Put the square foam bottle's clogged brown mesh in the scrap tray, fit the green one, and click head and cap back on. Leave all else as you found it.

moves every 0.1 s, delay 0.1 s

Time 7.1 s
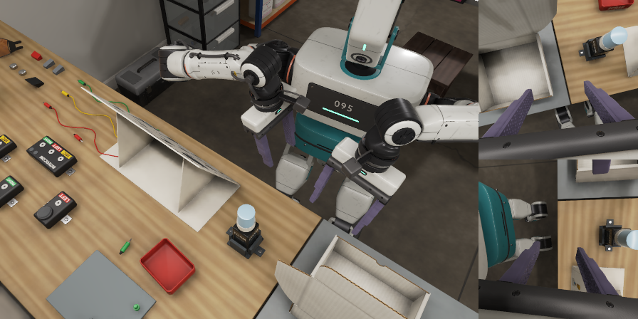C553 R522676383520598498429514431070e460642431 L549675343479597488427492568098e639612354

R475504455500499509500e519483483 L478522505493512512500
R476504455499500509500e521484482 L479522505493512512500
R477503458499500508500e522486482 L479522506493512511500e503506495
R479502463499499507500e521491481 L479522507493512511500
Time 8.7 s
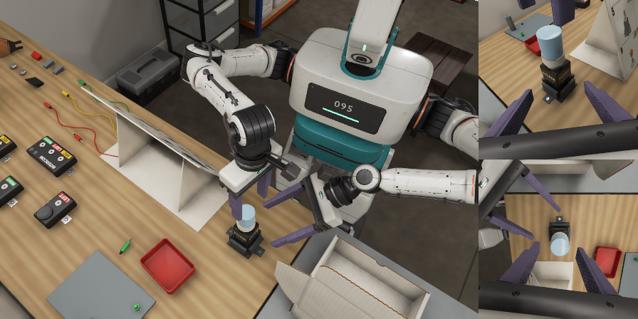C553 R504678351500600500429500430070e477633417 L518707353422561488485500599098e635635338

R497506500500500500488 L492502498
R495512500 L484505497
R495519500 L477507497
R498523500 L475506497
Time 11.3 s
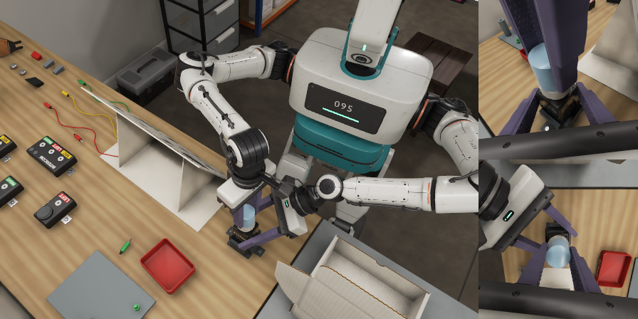C553 R502693351500600500429500430040e472640417 L498712350422561488485500599069e616640337

R500482500
R500478500 L501510500
R500483500
R500485500
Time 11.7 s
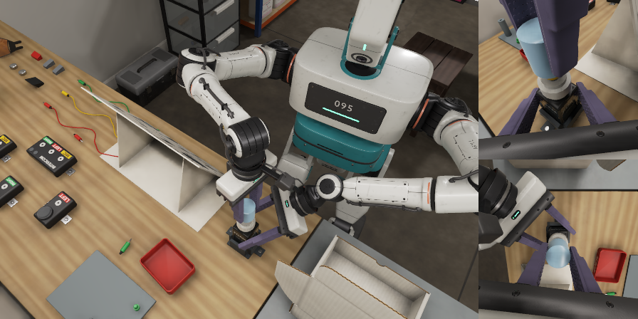C553 R502686351500600500429500430040e473637417 L498713350422561488485500599069e616640337

R500486500
R500492500
hold
hold
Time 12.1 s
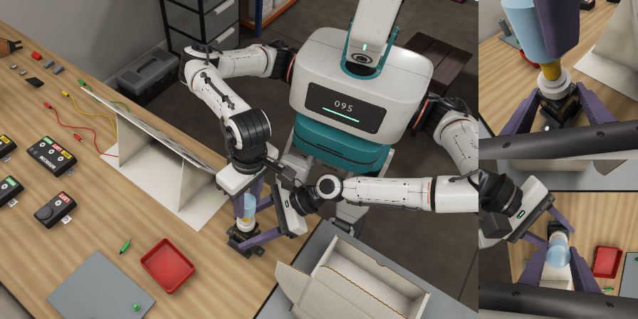C553 R502681351500600500429500430040e475635417 L498713350422562488485500599069e616640337

hold
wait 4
R500497506
R501493515
R503494528e486494520
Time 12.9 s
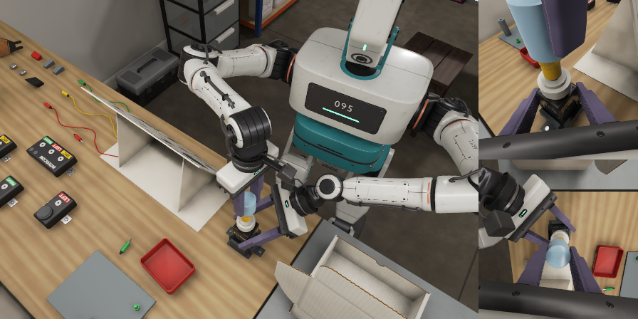C553 R503680353500600500429500430040e474635418 L498713350422562488485500599069e616640337

R505498540e481495528
R506500548e479498531
R507502550e480501531
R507510547e481504530
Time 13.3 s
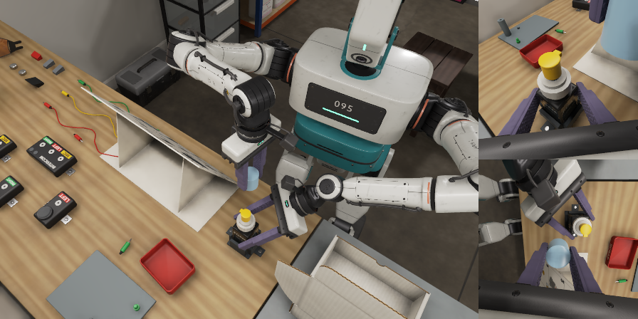C553 R505679370500600499429499430040e467633429 L498713350422562488485500599069e616640337

R506520542
R504534529
R502545515
R500550505
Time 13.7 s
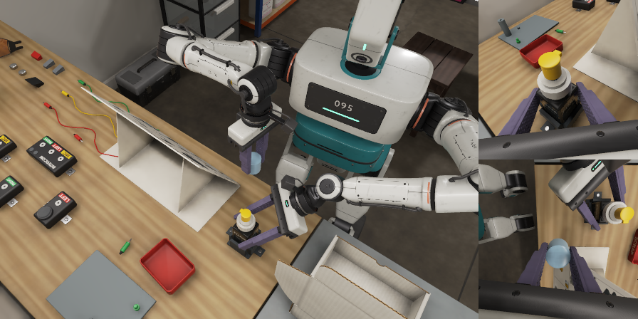C553 R507690386500600499429499430040e459637440 L498713350422562488485500599069e616640337

R500551500e493520499
R500551499e494518499
R500548499
R500539500
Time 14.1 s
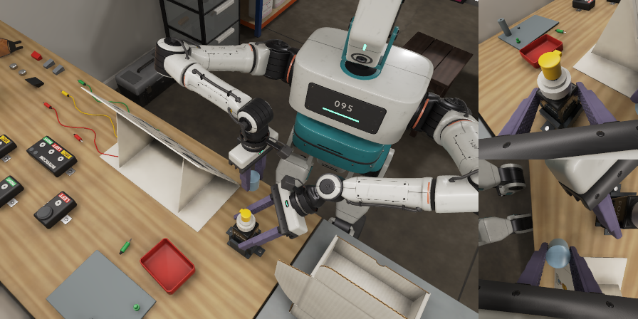C553 R507713386500600500429500430040e455646440 L498713350422562488485500599069e616640337

R500529500
R500520500
R499513499500500500518
R499506499
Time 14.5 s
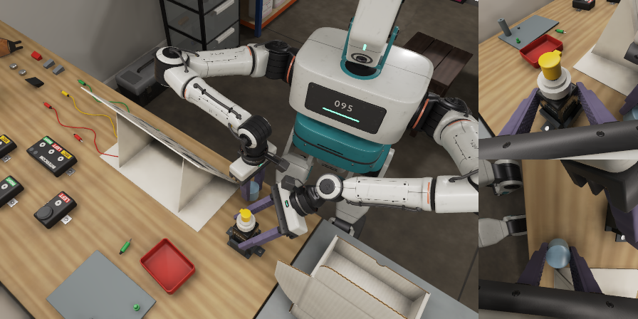C553 R507725387500600500429500430040e454653439 L498713350422562488485500599069e616640337

hold
hold
hold
hold
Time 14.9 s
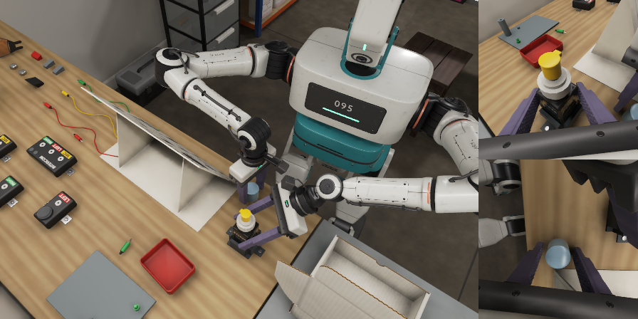C553 R507725386500600500429500430058e454653439 L498713350422562488485500599069e616640337

R500498500
R500491500
R500481500
R499468499
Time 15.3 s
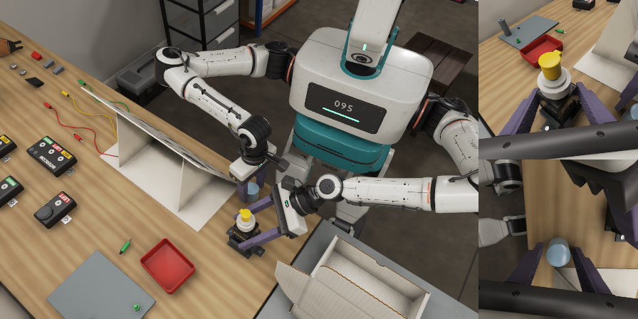C553 R507723387500600500429500430058e454653439 L498713350422562488485500599069e616640337

R499458499e504479504
R500452500e506476504
R500450499e507477502
R500449498e508478500
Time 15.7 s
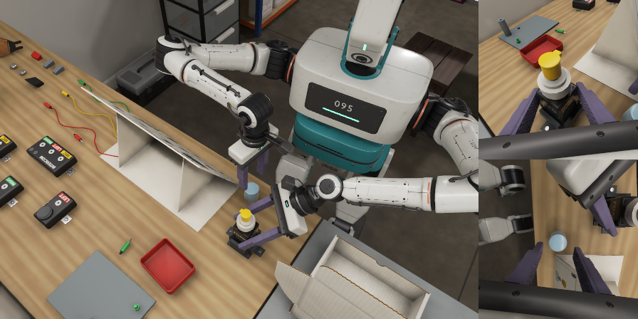C553 R507704386500600500429500430058e455645441 L498713350422562488485500599069e616640337

R499451493500500500488e510479497
R497462479
R495474463
R494487453
